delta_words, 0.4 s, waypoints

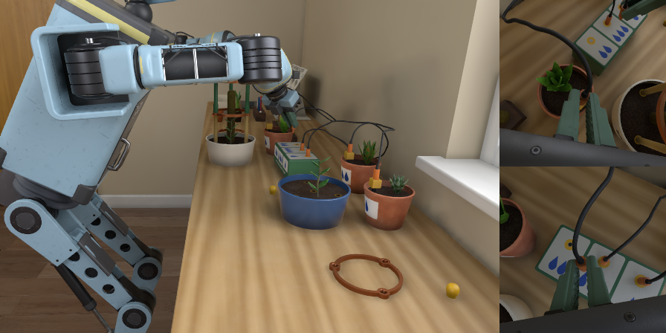R 146 262 1240, 45 80 39, 73 -8 -68, 11. L 78 209 1433, 37 80 -47, -81 3 -59, 9. Base. Camera 418, 1 32 95, 100 -3 0

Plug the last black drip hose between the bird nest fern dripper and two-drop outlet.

R right 14 down 29 away 36 tipaway 9 cw 5 tipright 3 close 11 L left 8 down 37 tipnear 7 ccw 2 tipright 4 close 9 B500500500
